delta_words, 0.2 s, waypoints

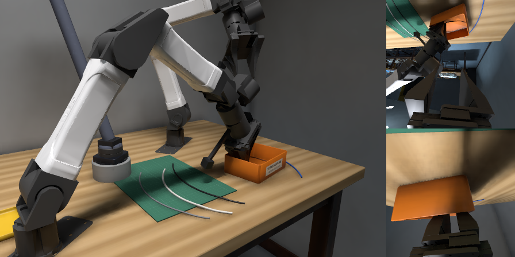R 142 300 746, 43 78 46, -74 1 67, 13. L 152 68 858, 21 73 -65, 97 -6 25, 49. Camera 324, 0 26 97, 100 -1 0

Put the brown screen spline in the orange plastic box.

R right 1 up 11 away 1 tipaway 1 tipright 1 L tipaway 0
